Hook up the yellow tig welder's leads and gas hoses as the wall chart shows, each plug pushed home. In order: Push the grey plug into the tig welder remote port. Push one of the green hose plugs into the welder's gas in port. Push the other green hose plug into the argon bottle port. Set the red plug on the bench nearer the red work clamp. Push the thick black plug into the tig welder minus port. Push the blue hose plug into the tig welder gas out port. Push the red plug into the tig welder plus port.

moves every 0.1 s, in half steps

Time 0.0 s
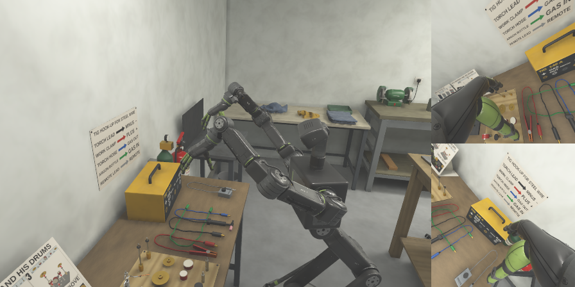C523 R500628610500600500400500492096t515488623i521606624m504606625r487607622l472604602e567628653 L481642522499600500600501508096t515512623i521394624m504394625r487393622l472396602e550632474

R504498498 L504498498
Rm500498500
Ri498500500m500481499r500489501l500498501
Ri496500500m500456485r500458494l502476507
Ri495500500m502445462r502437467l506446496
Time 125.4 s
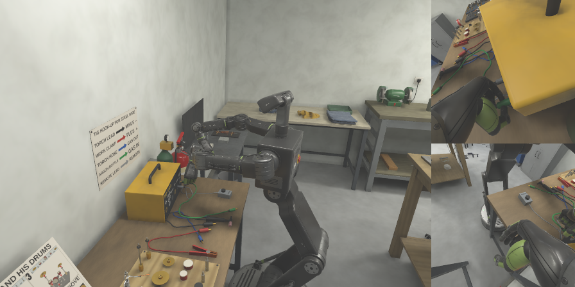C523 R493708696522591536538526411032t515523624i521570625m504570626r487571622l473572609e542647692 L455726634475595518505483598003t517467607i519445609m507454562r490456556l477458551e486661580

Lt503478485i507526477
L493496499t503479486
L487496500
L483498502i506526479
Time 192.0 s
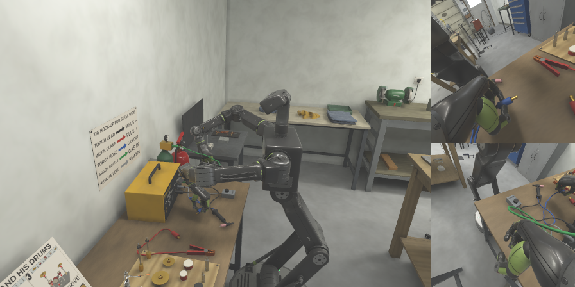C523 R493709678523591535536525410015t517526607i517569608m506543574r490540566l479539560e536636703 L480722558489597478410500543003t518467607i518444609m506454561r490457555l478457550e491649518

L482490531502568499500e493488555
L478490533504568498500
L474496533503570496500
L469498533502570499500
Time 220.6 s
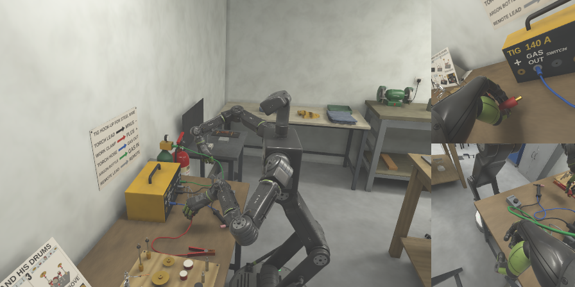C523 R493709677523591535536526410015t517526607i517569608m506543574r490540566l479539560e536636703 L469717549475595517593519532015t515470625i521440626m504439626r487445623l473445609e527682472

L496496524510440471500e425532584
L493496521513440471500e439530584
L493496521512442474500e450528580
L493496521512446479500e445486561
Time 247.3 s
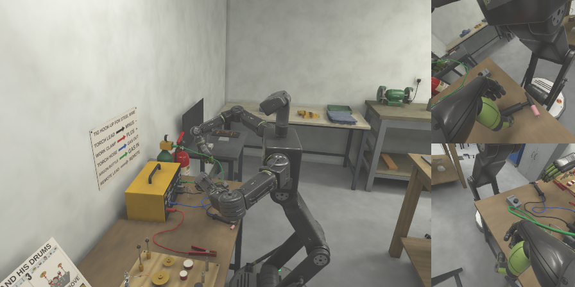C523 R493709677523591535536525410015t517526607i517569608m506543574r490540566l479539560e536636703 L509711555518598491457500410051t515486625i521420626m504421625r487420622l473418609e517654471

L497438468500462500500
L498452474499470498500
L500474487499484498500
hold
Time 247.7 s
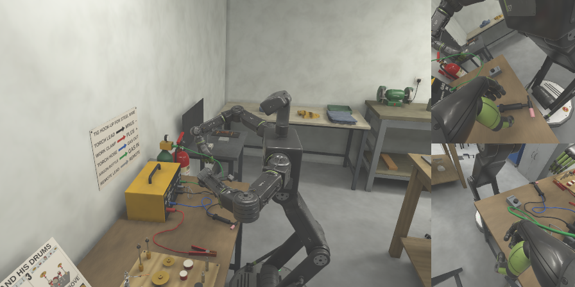C523 R493709677523591535536526410015t517526607i517569608m506543574r490540566l479539560e536636703 L509701550520598495478500403051t515486625i521420626m504421625r487420622l473418609e527650464

L500498500
hold
hold
hold
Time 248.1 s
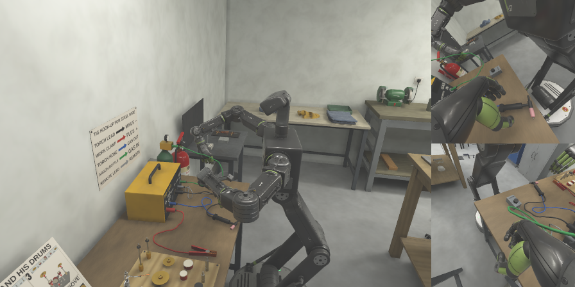C523 R493709677523591535536525410015t517526607i517569608m506543574r490540566l479539560e536636703 L509701550520598495477500403051t515486625i521420626m504421625r487420622l473418609e527650464

hold
hold
hold
hold
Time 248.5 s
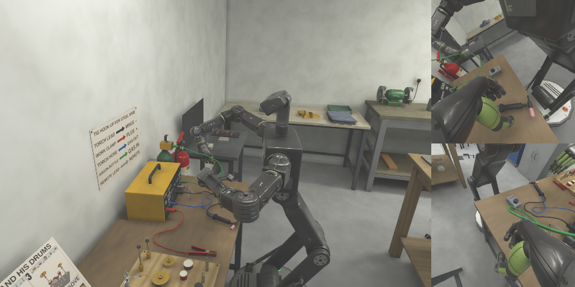C523 R493709677523591535536526410015t517526607i517569608m506543574r490540566l479539560e536636703 L509701550520598495477500403051t515486625i521420626m504421625r487420622l473418609e527650464

hold
hold
hold
hold
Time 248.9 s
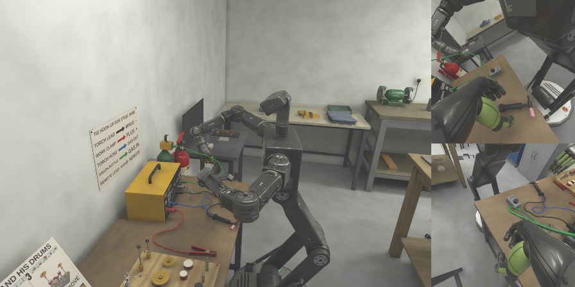C523 R493709677523591535536526410015t517526607i517569608m506543574r490540566l479539560e536636703 L509701550520598495477500403051t515486625i521420626m504421625r487420622l473418609e527650464

done
